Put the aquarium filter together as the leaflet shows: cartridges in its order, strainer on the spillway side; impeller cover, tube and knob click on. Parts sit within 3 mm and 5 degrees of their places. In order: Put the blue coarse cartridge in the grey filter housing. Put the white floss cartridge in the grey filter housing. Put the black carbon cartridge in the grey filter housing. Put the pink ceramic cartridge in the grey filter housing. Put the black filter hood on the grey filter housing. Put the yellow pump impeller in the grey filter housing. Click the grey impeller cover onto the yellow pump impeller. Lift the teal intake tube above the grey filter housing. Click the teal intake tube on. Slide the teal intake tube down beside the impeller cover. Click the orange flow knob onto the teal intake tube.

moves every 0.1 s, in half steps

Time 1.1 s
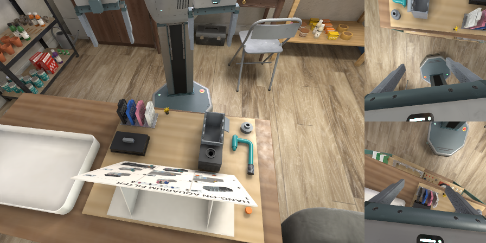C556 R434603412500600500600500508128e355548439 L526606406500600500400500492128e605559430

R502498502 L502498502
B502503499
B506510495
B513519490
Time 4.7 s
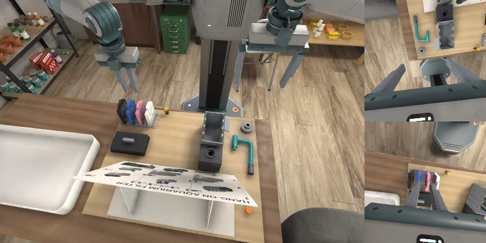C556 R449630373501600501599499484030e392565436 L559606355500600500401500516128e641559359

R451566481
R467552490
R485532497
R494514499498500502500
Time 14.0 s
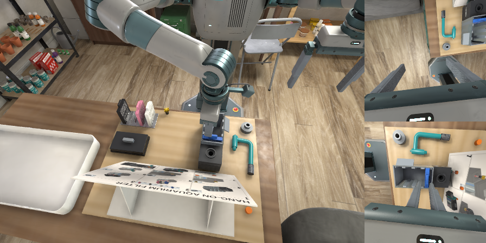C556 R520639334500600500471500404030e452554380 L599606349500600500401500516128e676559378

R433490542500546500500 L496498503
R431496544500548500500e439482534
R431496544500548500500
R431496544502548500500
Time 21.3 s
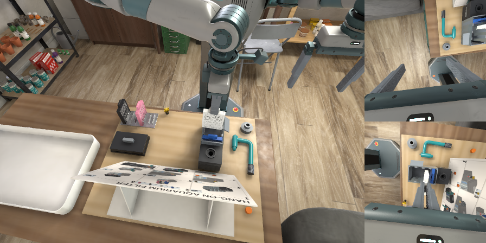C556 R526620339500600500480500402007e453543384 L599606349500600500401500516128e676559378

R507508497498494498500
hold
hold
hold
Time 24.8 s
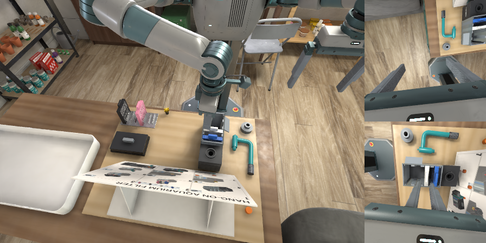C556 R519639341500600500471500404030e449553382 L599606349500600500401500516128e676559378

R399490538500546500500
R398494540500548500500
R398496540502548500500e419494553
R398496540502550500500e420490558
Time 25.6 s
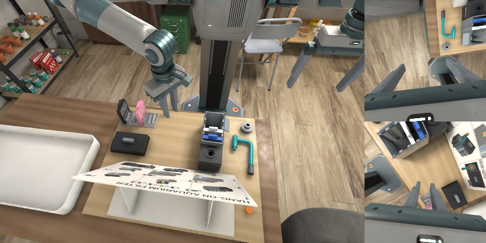C556 R486638353501600499425500434030e420549402 L599606349500600500401500516128e676559378

R398496540502548502500
R397496538500548502500e438502569
R398496540500548502500e439504573
R398496540500548500500e440508577
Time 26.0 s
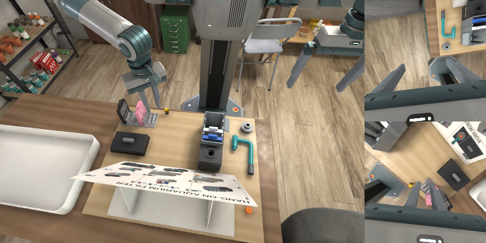C556 R469638359500600500410500457030e409550414 L599606349500600500401500516128e676559378

R398496540500548500500e442512579
R398498540502548500500e446516578
R400496540500550500500e452516577
R400496540500550502500
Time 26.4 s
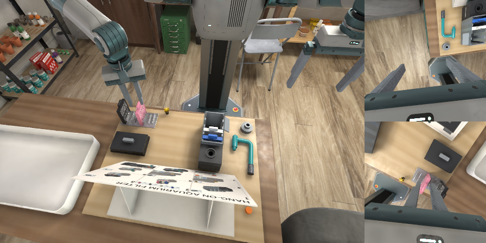C556 R452637365501600500401501484030e399552428 L599606349500600500401500516128e676559378

R401496538500548502500
R405496537500546502500
R419502532502538500500
R438508526500530500500
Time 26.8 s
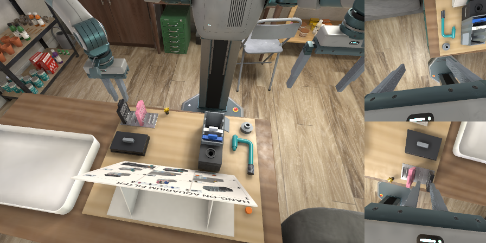C556 R437637371501600500400501509030e392556441 L599606349500600500401500516128e676559378

R460512516500518502500
R481508508500510502500
hold
hold
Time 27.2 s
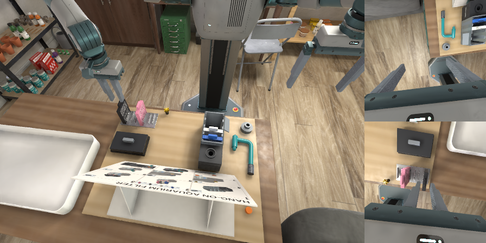C556 R433639372500600500401500515030e390558445 L599606349500600500401500516128e676559378

hold
R501498504
R501502504
R502516502
R502532502e504506487
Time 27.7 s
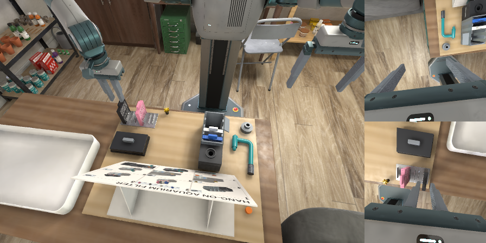C556 R433640372500600500401500515030e390559445 L599606349500600500401500516128e676559378

R502542502e504506487
R502542502e502512487
R502528502e500508492
hold
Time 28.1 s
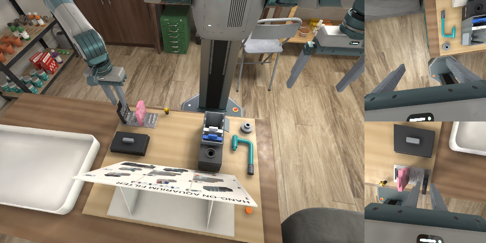C556 R433646372500600500401500515030e390560443 L599606349500600500401500516128e676559378

hold
R500498502500500500470
R500498502
hold
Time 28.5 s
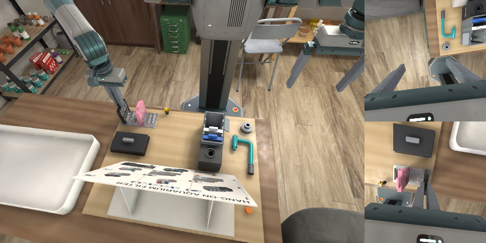C556 R433647372500600500401500515007e390560443 L599606349500600500401500516128e676559378

hold
R500494502
R500474502
R500444502500498500500
R502410502500490500500
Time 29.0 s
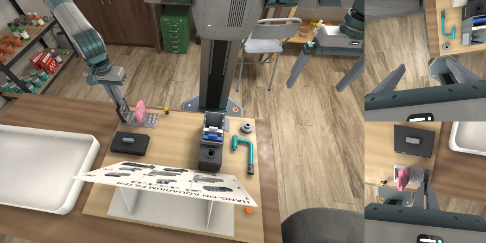C556 R433644372500600500401500515007e390559444 L598606349500600500401500516128e676559378

R502384502500478500500
R508372500500464500500e511454504
R516376499500456500500e516448497
R540396494500450502500
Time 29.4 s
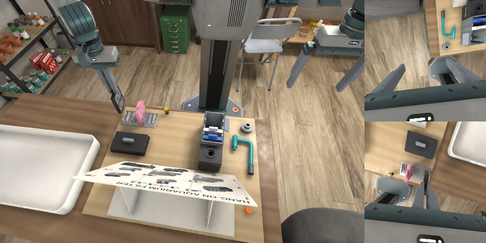C556 R434625372500600500400500498007e391553446 L599606349500600500401500516128e676559378

R562422486500450502500
R592452478500448500500
R613474472500448500500
R628490467500448500500e557462407
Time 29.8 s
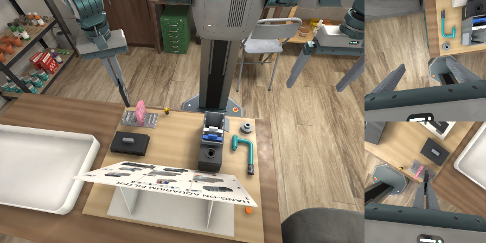C556 R446615369500600500405500469007e396546438 L599606349500600500401500516128e676559378

R634496466500450500500
R636498465500450498500
R636498467500450498500
R636498467500448498500e579480403
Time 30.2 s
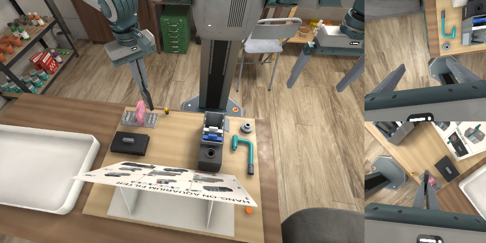C556 R468614362499600500418500443007e408540422 L599606349500600500401500516128e676559378

R636498465500448498500e587480404
R636498465500450498500
R634498466500450498500
R634498466500450500500
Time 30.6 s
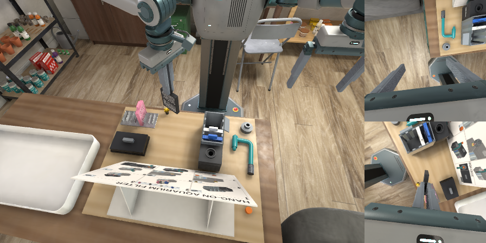C556 R491614356500600501437500422007e422537406 L599606349500600500401500516128e676559378

R632498466498448498500e602502417
R632498468498448498500e606500424
R630500469498450498500
R624508470500452498500
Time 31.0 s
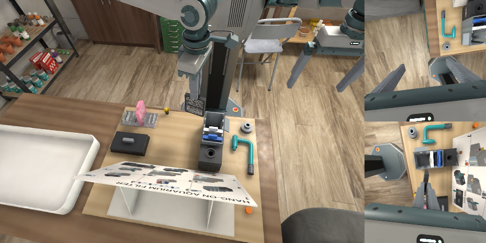C556 R513614351499600500463500407007e440537393 L599606349500600500401500516128e676559378

R611518472500456500500
R578534481500470498500
R541544490498484498500
R512536498498494498500
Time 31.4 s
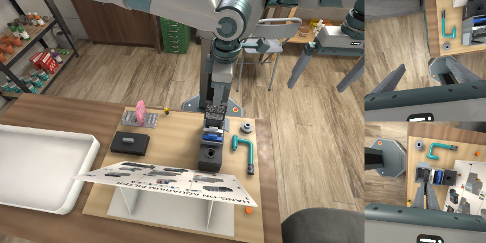C556 R528619346499600500482500402007e452541385 L599606348500600500401500516128e676559378

R501520504
hold
hold
hold
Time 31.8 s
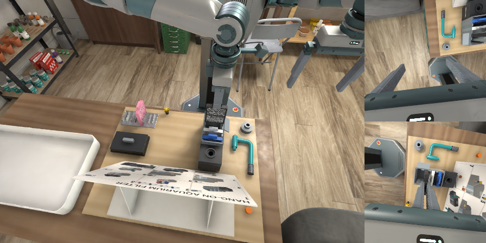C556 R528622347500600500483500402007e452542385 L599606349500600500401500516128e676559378

hold
R496514501
R494532501500500502500
R496552501e506528487
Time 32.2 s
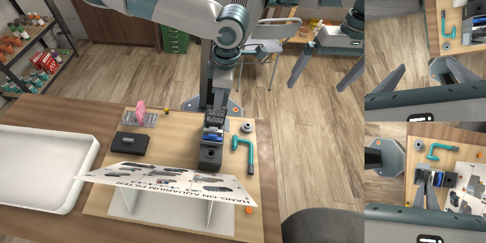C556 R528624346500600500483500402007e452543384 L599606349500600500401500516128e676559378

R498564502e507532484
R498582502e505542483
R498594502e504552481
R498592502
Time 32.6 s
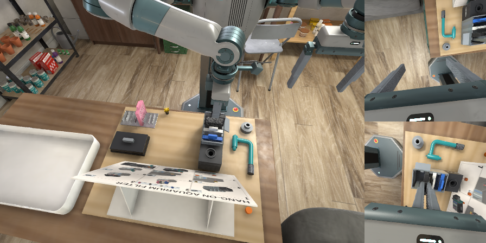C556 R528637346499600500483500401007e453549381 L599606349500600500401500516128e676559378

R498578502
R496548503
hold
R499506504
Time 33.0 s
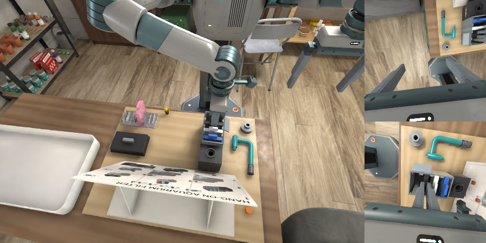C556 R528647346499600500483500401007e454555380 L599606349500600500401500516128e676559378

hold
hold
hold
R498500502500500500515
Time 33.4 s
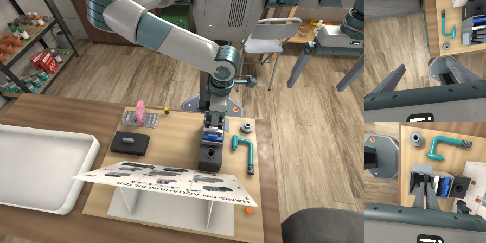C556 R528647346499600500483500402007e453555380 L599606349500600500401500516128e676559378

hold
hold
hold
R498484502
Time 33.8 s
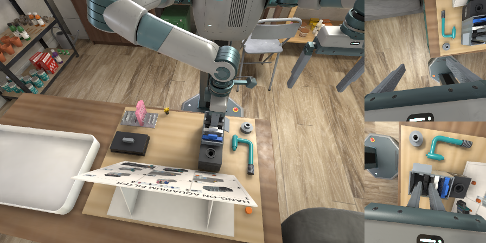C556 R528647346499600500483500402022e453555380 L599606349500600500401500516128e676559378

R498462502
R485448507500506500500
R464452513500520500500
R441468522500534500508
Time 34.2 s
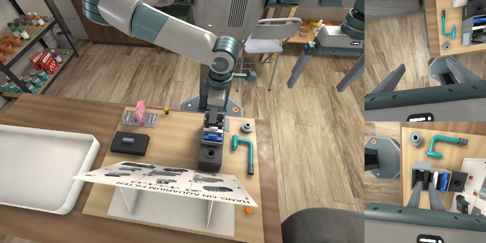C556 R525640347499600500477500403022e451552381 L599606349500600500401500516128e676559378

R425482525500542500500
R420492528502546500500e434486537
R417494526500548500500e434486539
R417494526500550500500e435488541
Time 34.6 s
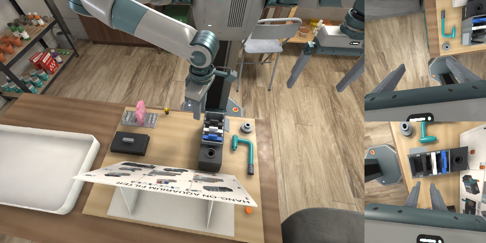C556 R512639351499600500452500412030e441549388 L599606349500600500401500516128e676559378

R418496528500550500500e433492544
R418496528500548500500e435494545
R418496528500548500500e436496547
R418496528500548500500e438498549
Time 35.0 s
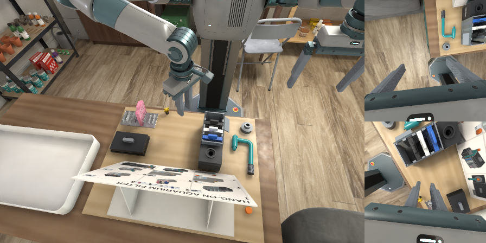C556 R499638355499600500430500429030e429547395 L599606349500600500401500516128e676559378

R418496528500548500500e439500551
R417496526500548500500e437500555
R418496528500550500500e441502554
R417496526500550500500e444502556
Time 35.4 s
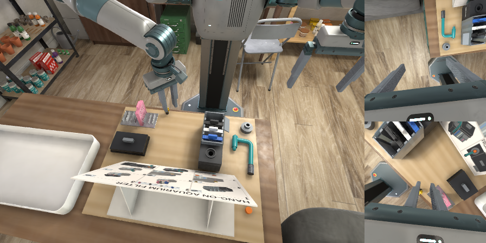C556 R485638359500600500413500451030e419547405 L599606349500600500401500516128e676559378

R418496528500548500500e446504557
R418496528500548500500e448506559
R418496528500548500500e450508559
R417496526500548500500e453508560
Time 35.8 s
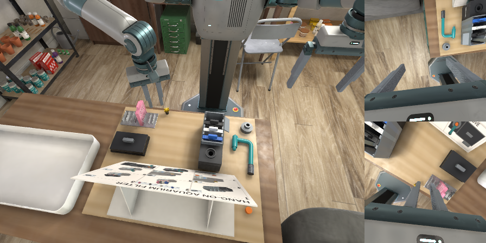C556 R472637363500600500403500477030e409547415 L599606349500600500401500516128e676559378

R418496528502548500500
R419496526500548500500
R425496525500546500500
R435502523500540502500
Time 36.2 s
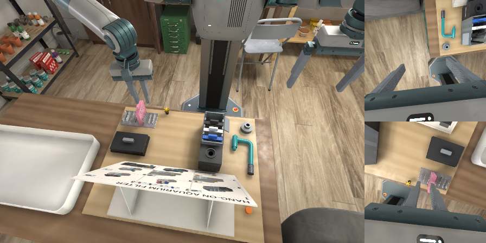C556 R458637367501600500400501504030e401549426 L599606349500600500401500516128e676559378

R450508518500530502500
R468512512500520502500
hold
hold
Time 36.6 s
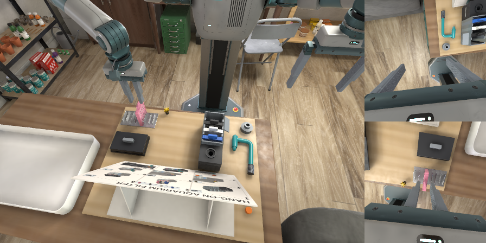C556 R453639369500600500401500515030e398551431 L599606349500600500401500516128e676559378

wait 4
R502498502
hold
hold
R502514502
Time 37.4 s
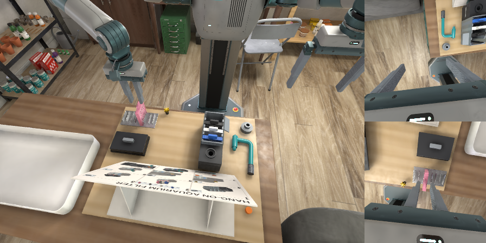C556 R453639369500600500401500515030e398551431 L599606349500600500401500516128e676559378

R502532502
R502544502e501516485
R500542502e503514485
R500528502
